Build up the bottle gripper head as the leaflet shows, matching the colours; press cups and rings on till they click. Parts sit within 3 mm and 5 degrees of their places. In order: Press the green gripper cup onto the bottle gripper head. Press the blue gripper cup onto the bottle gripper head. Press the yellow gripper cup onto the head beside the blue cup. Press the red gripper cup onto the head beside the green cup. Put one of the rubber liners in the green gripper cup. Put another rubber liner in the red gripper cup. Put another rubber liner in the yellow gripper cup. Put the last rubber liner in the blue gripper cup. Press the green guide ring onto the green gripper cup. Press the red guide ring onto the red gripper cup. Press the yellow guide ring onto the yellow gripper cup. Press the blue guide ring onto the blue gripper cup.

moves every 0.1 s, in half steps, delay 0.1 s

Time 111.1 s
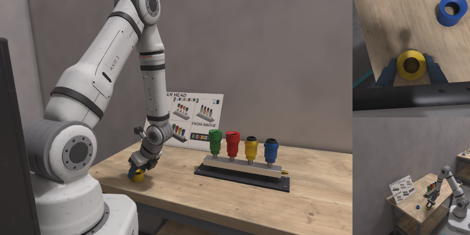C513 R459603456455581538565500576051e475464417

hold
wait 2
R512474496500502500500
R529448490500506500500
R553430481500510500500
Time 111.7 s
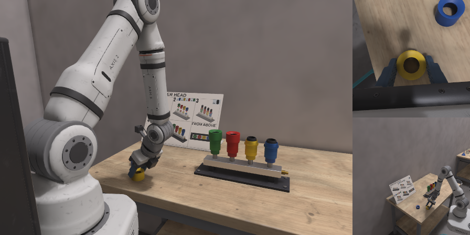C513 R460600456456581539566500575050e475463415

R572430473500512500500
R586434470500516500500
R591438468500516500500
R595442470500518500500
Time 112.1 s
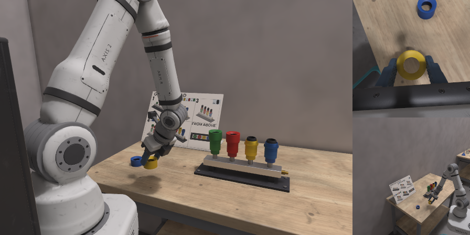C513 R475586450460581543573500568050e474454400

R597444474500518500500
R601446479500518500500
R603448484500518500500
R605450493498518499500
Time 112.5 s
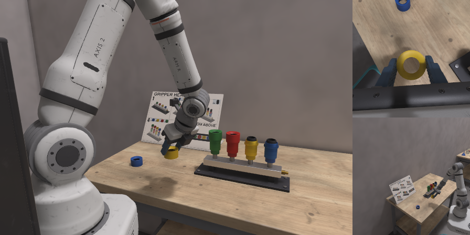C513 R495575445465581548581500559050e475449388

R604452497498516499500
R604452502500516500500
R605454507500514500500
R607456513501514498500
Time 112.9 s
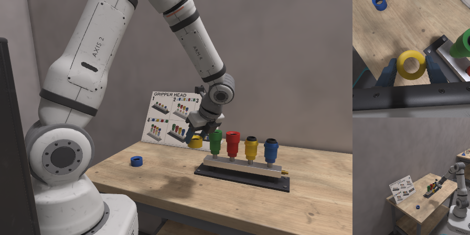C513 R516565445471581551587501549050e478449383

R607458515501514498500
R606458517501514498500
R606462517500512500500
R609466521500510500500
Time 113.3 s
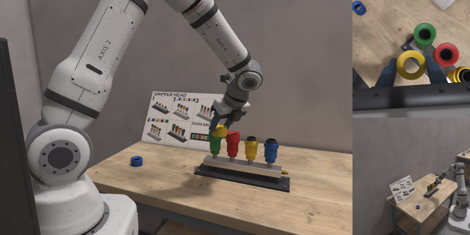C513 R537556448476581553591500541050e485452383

R609476521500510500500
R604494520501510498500
R592516518501508498500
R564538513501506498500
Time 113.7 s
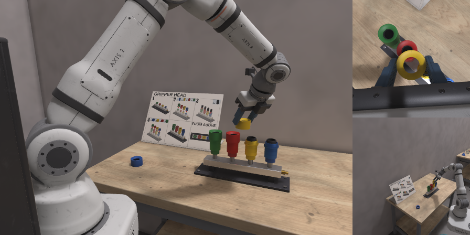C513 R558553452479581555593500535050e495459385

R535548507
R512534503
hold
hold
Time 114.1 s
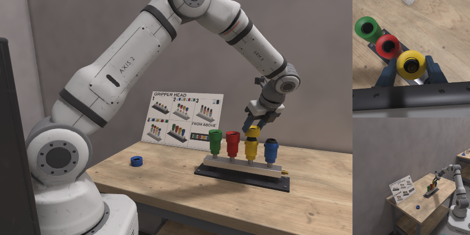C513 R565561454480581555594500534050e503466388

hold
hold
R498514499
R498526499
R498536499
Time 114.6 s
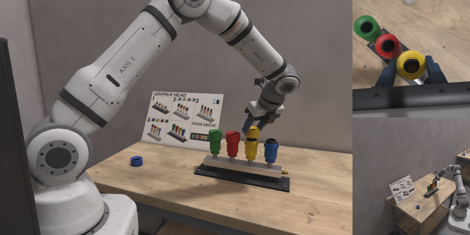C513 R565562454480581555594500534050e504466388

R500534500
R498528499
R500522500
R500522500
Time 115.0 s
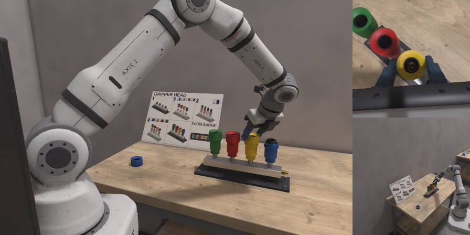C513 R565567454480581556594500534050e506468389

R500526500
hold
R500522500
R500512500
R500500500
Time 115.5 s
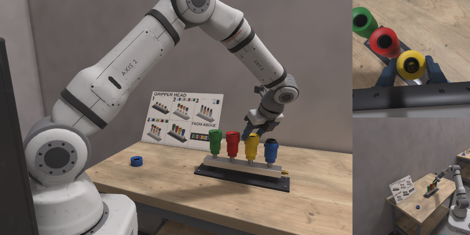C513 R565568454480580556594500534050e506469389

R500498500
R500496500
hold
hold
R500494500
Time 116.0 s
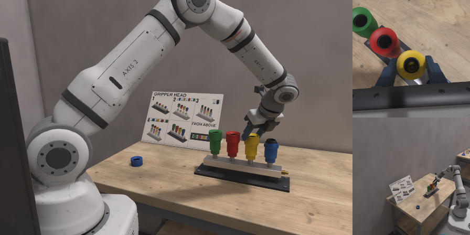C513 R565568454480581555594500534050e506469389

hold
R500492500
hold
hold
R500492500500500500510
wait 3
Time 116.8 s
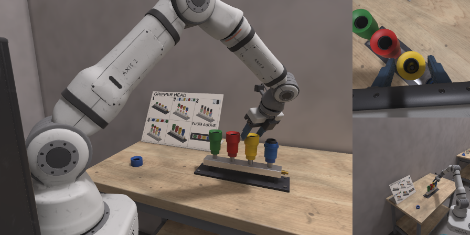C513 R565566454480581555594500534060e506468389

hold
hold
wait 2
R500472500
R496442500
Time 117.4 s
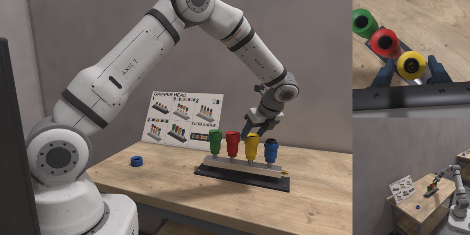C513 R565567454480581555594500534060e506468389

R477422500
R453430500500502500504
R424452503500504500500
R402478504502504501500
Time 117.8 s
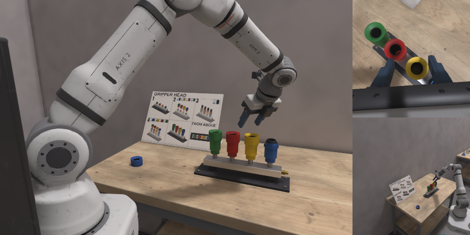C513 R561554454480581555594500533060e498461386

R389504503502504501500
R389522503
R389532503500502500500
R389534506
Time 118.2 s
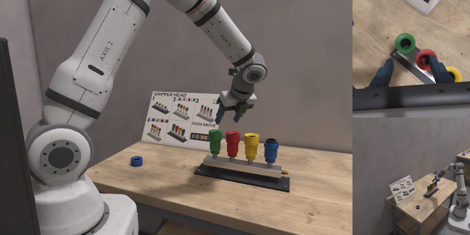C513 R540553454482581557595500530064e484452384

R390536509
R392538512502498501500
R394540518
R393540522502498501500
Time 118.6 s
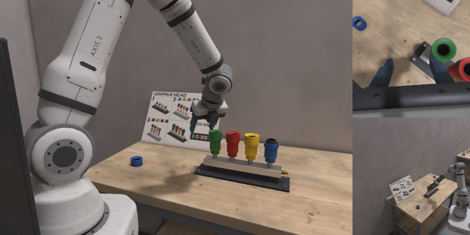C513 R518561456482580557595500530064e475448384

R395540528502496501500
R396542533
R400542538
R402542544499498502500
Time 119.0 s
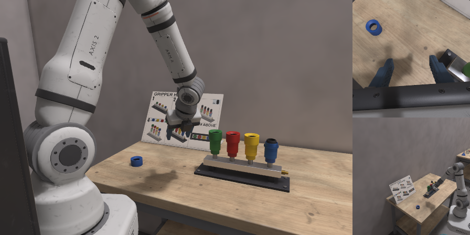C513 R497569461481580557595500532064e469447388

R405542550502496501500
R408544557
R413544560502500501500
R413546560
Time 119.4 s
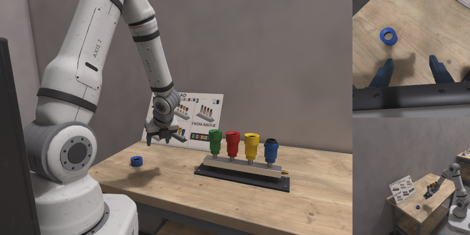C513 R477578471480579557594500533064e465450398

R417552557502502501500
R421558553502502501500
R440560541
R462556528
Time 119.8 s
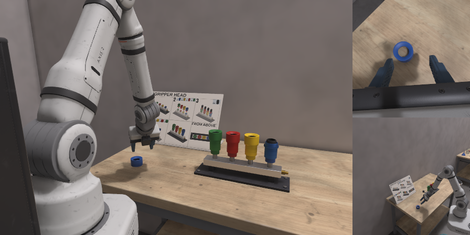C513 R460588482481579558595500532064e459456413

R485534514
R494512506
hold
hold
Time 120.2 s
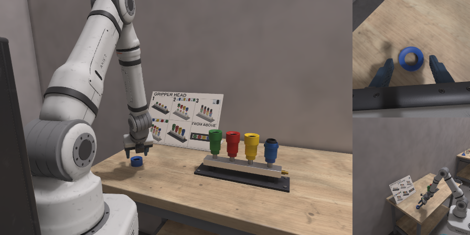C513 R455596486481579558595500532064e458462421

hold
R496514511
R491528523
R493538524
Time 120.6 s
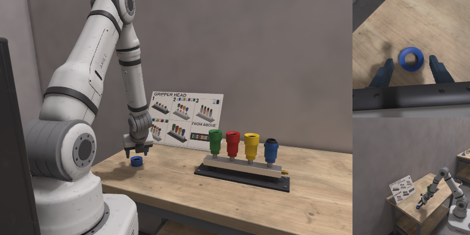C513 R455596486481579558595500532064e458462422

R496534514
R499522502
hold
R500500500
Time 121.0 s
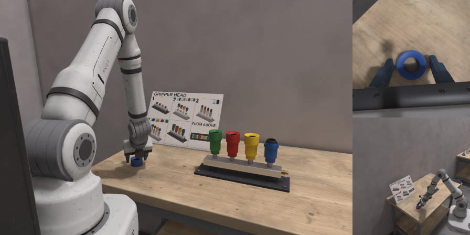C513 R454603489480579558595500532064e458468428

R500498500500502500476
hold
R500500500500500500500
hold
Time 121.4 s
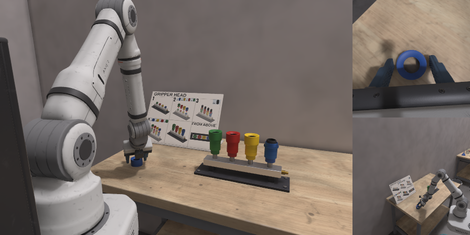C513 R454603489481579558595500531060e458468428

hold
hold
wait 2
R501470498
R505438496
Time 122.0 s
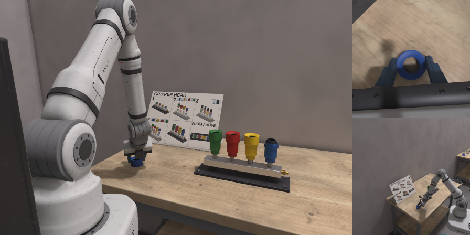C513 R454603489481579558595500531050e458468428

R517410487
R529402478500498500500
R546402469
R559412461500498500500
